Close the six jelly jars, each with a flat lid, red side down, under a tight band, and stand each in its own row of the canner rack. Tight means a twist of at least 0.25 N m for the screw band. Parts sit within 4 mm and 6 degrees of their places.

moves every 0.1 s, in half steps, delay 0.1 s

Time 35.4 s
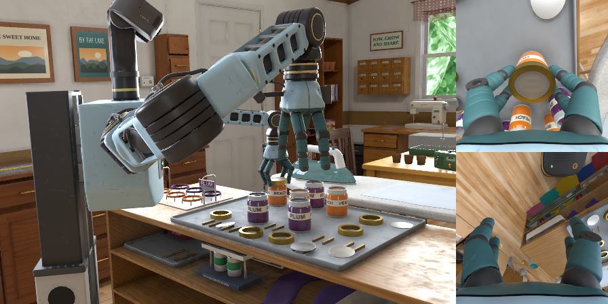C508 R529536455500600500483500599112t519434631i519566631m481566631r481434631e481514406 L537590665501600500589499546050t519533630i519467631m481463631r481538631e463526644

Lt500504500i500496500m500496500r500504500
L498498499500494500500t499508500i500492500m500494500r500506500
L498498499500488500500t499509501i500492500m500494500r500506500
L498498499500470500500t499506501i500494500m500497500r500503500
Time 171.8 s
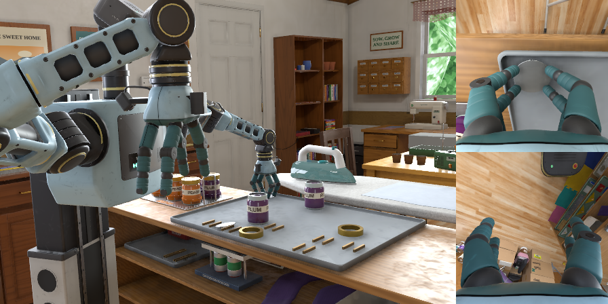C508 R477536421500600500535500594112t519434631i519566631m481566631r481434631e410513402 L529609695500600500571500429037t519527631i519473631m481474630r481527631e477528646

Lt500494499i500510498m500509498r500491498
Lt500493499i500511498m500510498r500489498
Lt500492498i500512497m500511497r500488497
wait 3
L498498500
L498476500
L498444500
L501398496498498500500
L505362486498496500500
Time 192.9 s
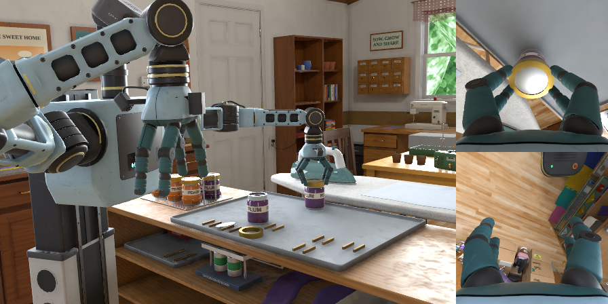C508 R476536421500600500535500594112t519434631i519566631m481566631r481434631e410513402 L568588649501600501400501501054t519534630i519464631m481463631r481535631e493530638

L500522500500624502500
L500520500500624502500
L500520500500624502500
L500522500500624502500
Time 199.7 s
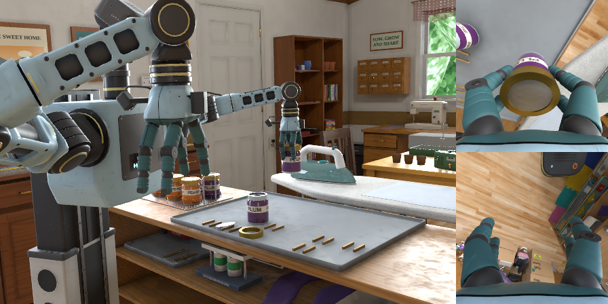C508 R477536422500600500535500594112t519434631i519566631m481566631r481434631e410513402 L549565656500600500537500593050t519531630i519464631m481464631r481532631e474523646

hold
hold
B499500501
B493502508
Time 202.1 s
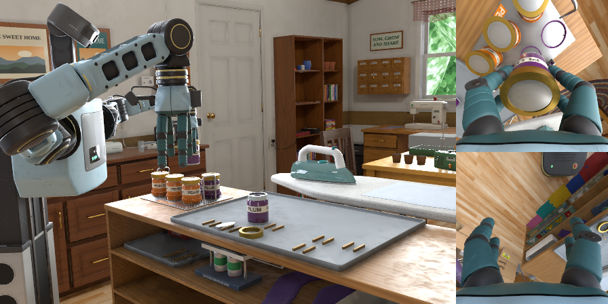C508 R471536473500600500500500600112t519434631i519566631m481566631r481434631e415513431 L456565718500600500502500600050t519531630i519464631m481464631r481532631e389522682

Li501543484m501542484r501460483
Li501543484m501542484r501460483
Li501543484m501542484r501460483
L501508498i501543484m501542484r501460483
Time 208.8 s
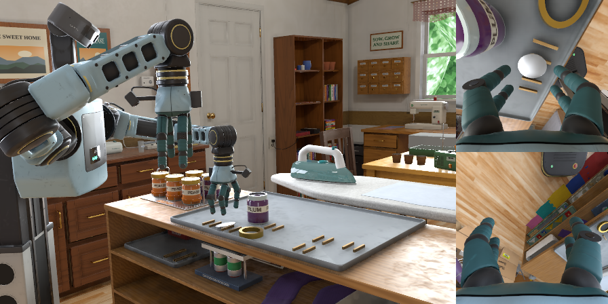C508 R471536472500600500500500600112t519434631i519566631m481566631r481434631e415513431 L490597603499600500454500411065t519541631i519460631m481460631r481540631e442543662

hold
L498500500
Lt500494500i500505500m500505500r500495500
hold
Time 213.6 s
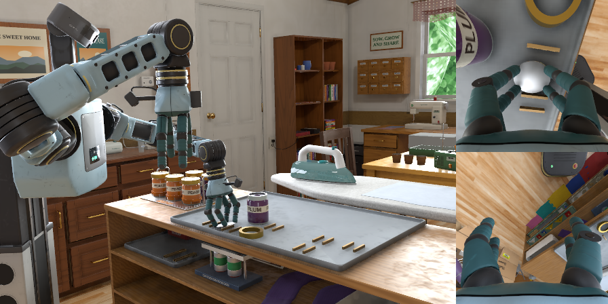C508 R471536472500600500500500600112t519434631i519566631m481566631r481434631e415513431 L490607603515598486439498421035t519526631i519474631m481473631r481527630e433545669

L493370504
L494348501e510448506
L500346502500496502500
L523374509504472507500
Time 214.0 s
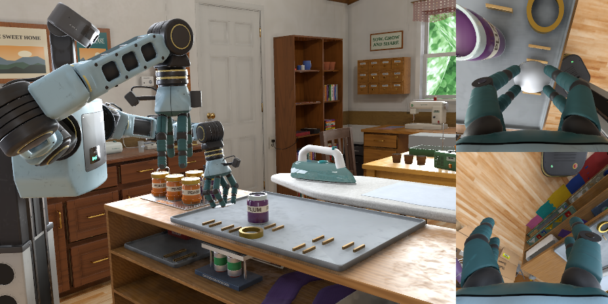C508 R471536472500600500500500600112t519434631i519566631m481566631r481434631e415513431 L489589604515598486439498420035t519526631i519474631m481473631r481527630e432540671

L549412517507444513500
L576452525511414520500
L589478531512398524500
L587492531510398524500
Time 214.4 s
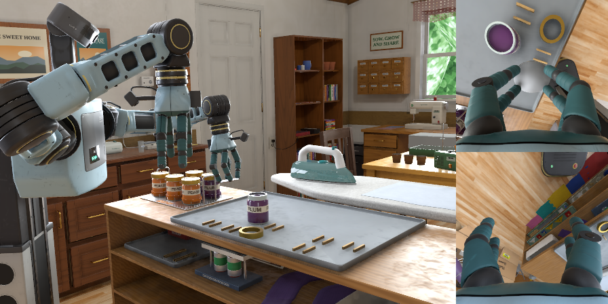C508 R471536472500600500500500600112t519434631i519566631m481566631r481434631e415513431 L496572606512599492461497408035t519526631i519474631m481473631r481527630e439534667

L574498526507412521500
L545500518503442514500
L521500510
hold
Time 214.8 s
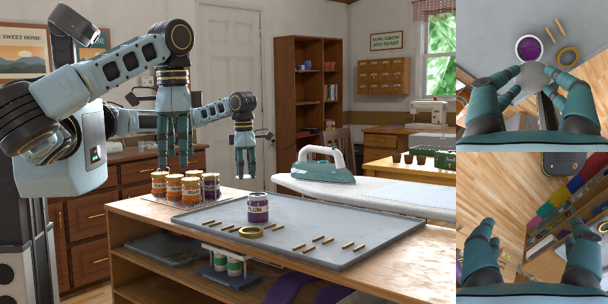C508 R471536472500600500500500600112t519434631i519566631m481566631r481434631e415513431 L509572611500600499511499401035t519525631i519474631m481473631r481527630e449533657

hold
hold
hold
hold
hold
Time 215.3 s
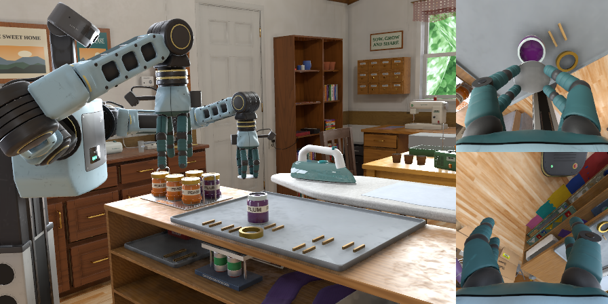C508 R471536472500600500500500600112t519434631i519566631m481566631r481434631e415513431 L509572611500600500516500401035t519525631i519474631m481473631r481527630e450533656

L499500504
hold
hold
hold
hold
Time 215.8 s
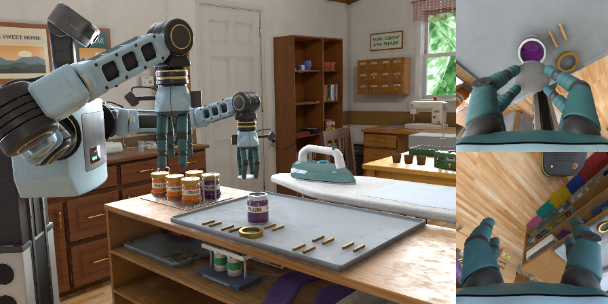C508 R471536472500600500500500600112t519434631i519566631m481566631r481434631e415513431 L510572611500600500516500401035t519525631i519474631m481473631r481527630e449533656

L518520506
L537544510e516504480
L542568511
L533578509
L517564504
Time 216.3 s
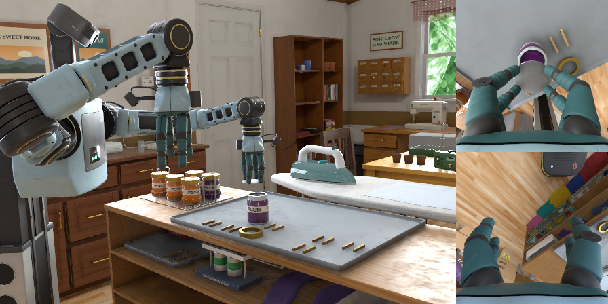C508 R471536472500600500500500600112t519434631i519566631m481566631r481434631e415513431 L514577612500600500516500401035t519525631i519474631m481473631r481527630e451534654

L505542503
hold
hold
hold
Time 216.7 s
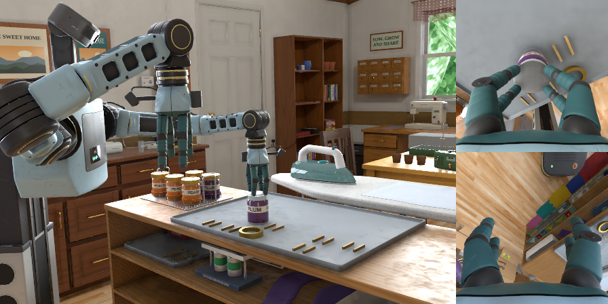C508 R471536472500600500500500600112t519434631i519566631m481566631r481434631e415513431 L517586613500600500516500401035t519525631i519474631m481473631r481527630e451537653

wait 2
Lt499497499i500507498m500506499r500495499
Lt499508500i500494500m500494500r500506500
Lt499515500i500485500m500486500r500513500
Lt500516500i500483500m500484500r500515500
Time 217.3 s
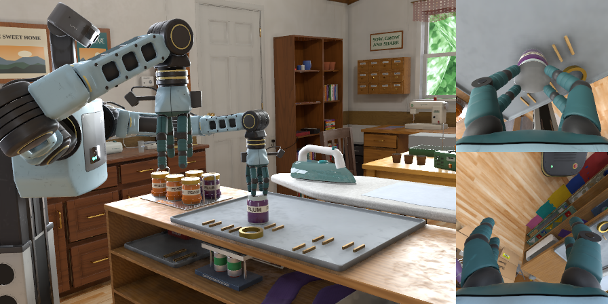C508 R471536472500600500500500600112t519434631i519566631m481566631r481434631e415513431 L517586613500600500516500401038t519528631i519474631m481472631r481529630e451537653

Lt500511500i500486500m500486500r500512501
Lt500504500i500493500m500494500r500506501
Li500498500r500502500
L498496500500502500500
L498484500500518500500m500501500r500499500
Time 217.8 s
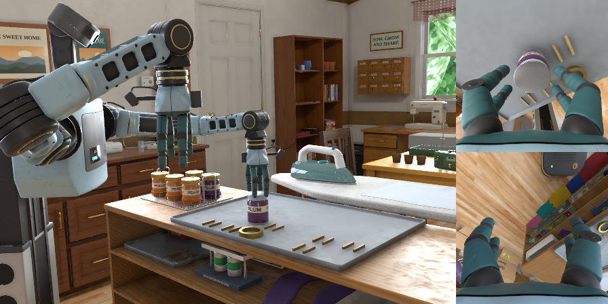C508 R471536472500600500500500600112t519434631i519566631m481566631r481434631e415513431 L517586613500600500516500401067t518542631i519458631m481458631r481542631e451537653

L497472495500540500500
L491470471500576500500
L485476446500606500500
L482484424500628500500
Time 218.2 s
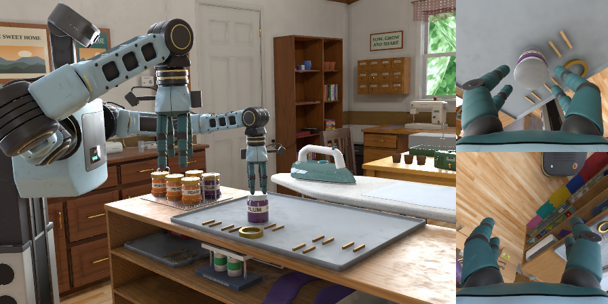C508 R471536472500600500500500600112t519434631i519566631m481566631r481434631e415513431 L516583612500600500497500400067t518542631i519458631m481458631r481541631e452536653

L480492414500638500500e524492464
L479498410500642500500e524492462
L480506412500644500500e523492460
L480516416500644500500
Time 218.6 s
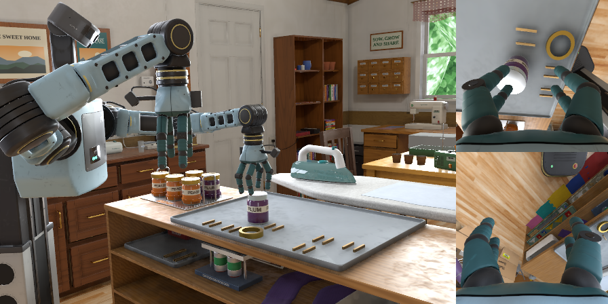C508 R471536472500600500500500600112t519434631i519566631m481566631r481434631e415513431 L513581598500600500429500430067t518542631i519458631m481458631r481541631e455535648

L479530421500644500500
L483550434500642500500
L486564448498640500500
L491568469498626500500
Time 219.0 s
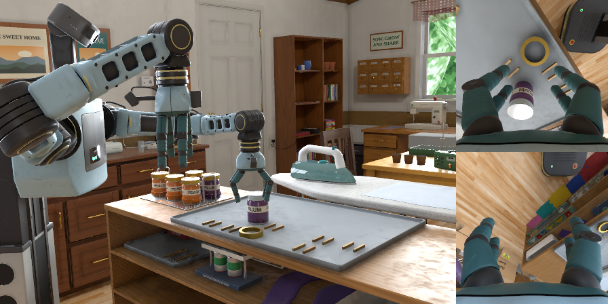C508 R471536472500600500500500600112t519434631i519566631m481566631r481434631e415513431 L510586585500600501400500505067t518542631i519458631m481458631r481541631e458536641

L494564485498606500500
L497542495500570500500e501508494
hold
hold
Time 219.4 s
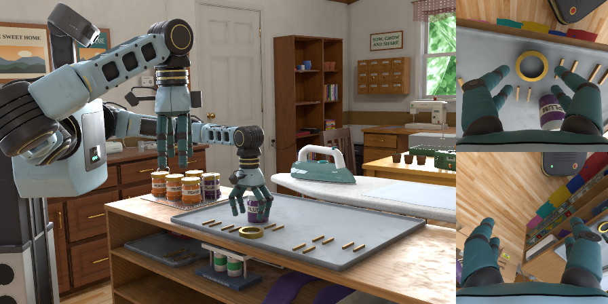C508 R471536472500600500500500600112t519434631i519566631m481566631r481434631e415513431 L510596581500600500423500564067t518542631i519458631m481459631r481541631e459540638

hold
hold
L496518501
L496538501498500500500
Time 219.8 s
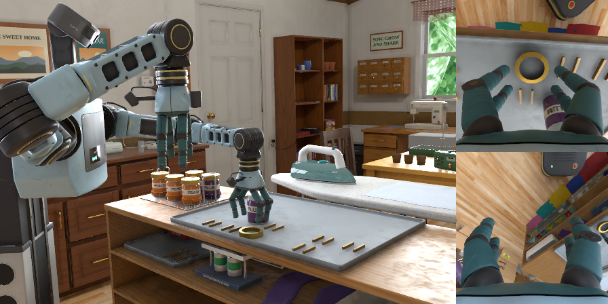C508 R471536472500600500500500600112t519434631i519566631m481566631r481434631e415513431 L510597580500600501426500568067t518542631i519458631m481459631r481541631e459540638

L496554501
L498556500
L498544500500500498500
L498530500
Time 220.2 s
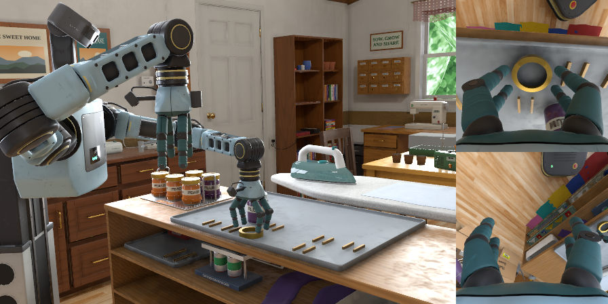C508 R471536472500600500500500600112t519434631i519566631m481566631r481434631e415513431 L509605580499600500426500568067t518542631i519458631m481459631r481541631e459543637

hold
L499506502
hold
hold
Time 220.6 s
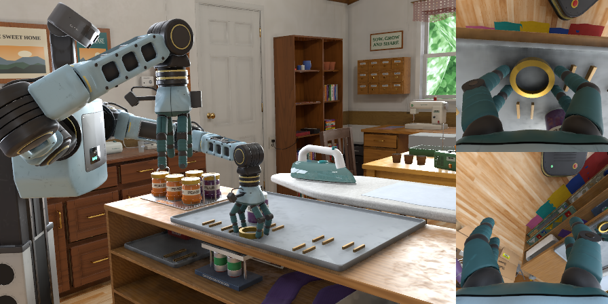C508 R471536472500600500500500600112t519434631i519566631m481566631r481434631e415513431 L509608580500600500426500568067t518542631i519458631m481459631r481541631e458545637

hold
Lt500495500i500505500m500506500r500495500
hold
Lt500495500i500505500r500495500
Lt500499500i500505500m500501500r500495500
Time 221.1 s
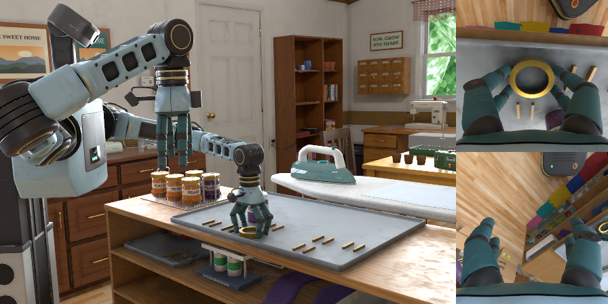C508 R471536472500600500500500600112t519434631i519566631m481566631r481434631e415513431 L510608580500600500426500568061t518538631i519461631m481462631r481538631e458545637

Lt500495500i500508500m500508500r500492500
Lt500484497i500524495m500525495r500476495
Lt500473494i500539488m500540488r500461488
Lt500471492i500543484m500544484r500457484
L496496501
L496478501500496500500
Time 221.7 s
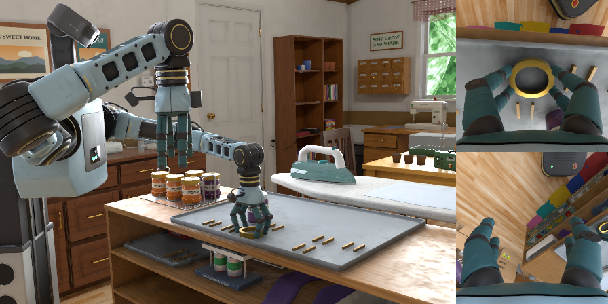C508 R471536472500600500500500600112t519434631i519566631m481566631r481434631e415513431 L510608580500600500426500568055t519535630i519464631m481464631r481535631e458545637

L496456501500488500500
L499434502500454500500
L499420502500416500500
L499414504500388500500e505470503
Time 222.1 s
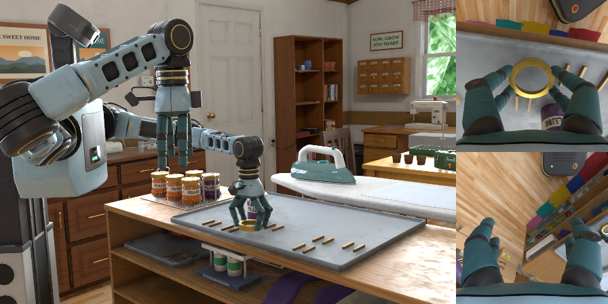C508 R471536472500600500500500600112t519434631i519566631m481566631r481434631e415513431 L509601580500600500418500557055t519535630i519464631m481464631r481535631e458543638

L498412509498374500500e505468505
L500414516498370500500e504468507
L502416524498370500500e502468510
L504420536500370502500e499470513
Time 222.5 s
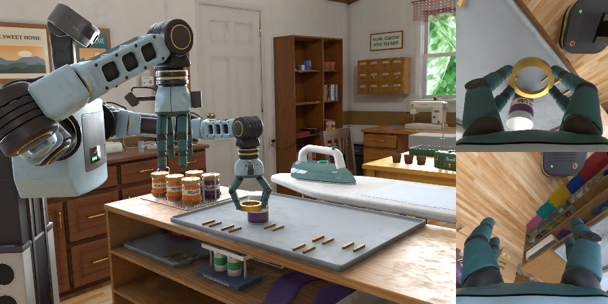C508 R471536472500600500500500600112t519434631i519566631m481566631r481434631e415513431 L510587581501600499401501490055t519535630i519464631m481464631r481535631e459538639

L509428549500370502500
L510438561500368502500
L512448571500370500500
L512460579500370500500
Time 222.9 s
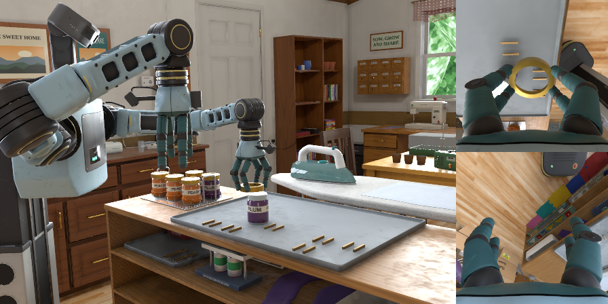C508 R471536472500600500500500600112t519434631i519566631m481566631r481434631e415513431 L511575589500600500434500425055t519535630i519464631m481464631r481535631e458534642

L513470583500370500500
L516478585500370500500e484488530
L515484583500372500500
L513490575500386500500
